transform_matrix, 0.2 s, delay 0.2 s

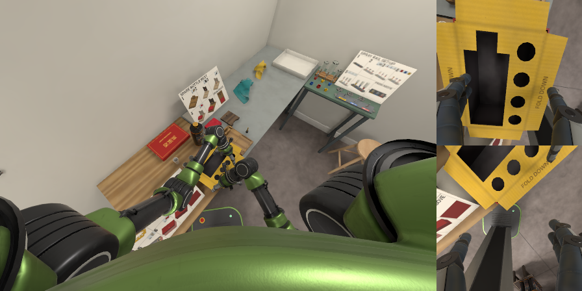R 267 -77 1007, 0 0 -100, 17 -98 0, 126, tips 0 -74 145, 12 73 146, -12 73 146. L 462 -99 928, 0 0 -100, -67 -74 0, 126, tips 0 74 146, 12 -71 147, -12 -71 147. Base. Camera 97 -10 1783, 47 -6 -88, -13 -99 0
right matrix: 0.985 0.173 0.002 0.267 0.173 -0.985 0.001 -0.077 0.002 -0.001 -1.000 1.007; gripper: 0.126; thumb: 0.000 -0.074 0.145; index: 0.012 0.073 0.146; middle: -0.012 0.073 0.146
left matrix: 0.740 -0.673 -0.002 0.462 -0.673 -0.740 0.002 -0.099 -0.003 -0.001 -1.000 0.928; gripper: 0.126; thumb: 0.000 0.074 0.146; index: 0.012 -0.071 0.147; middle: -0.012 -0.071 0.147
base: 0.000 0.000 0.000

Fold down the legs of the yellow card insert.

right matrix: 0.985 0.173 0.003 0.287 0.173 -0.985 0.000 -0.068 0.003 0.000 -1.000 0.985
left matrix: 0.839 -0.545 0.002 0.485 -0.545 -0.839 0.003 -0.095 0.000 -0.003 -1.000 0.929; index: 0.012 -0.073 0.147; middle: -0.012 -0.073 0.146
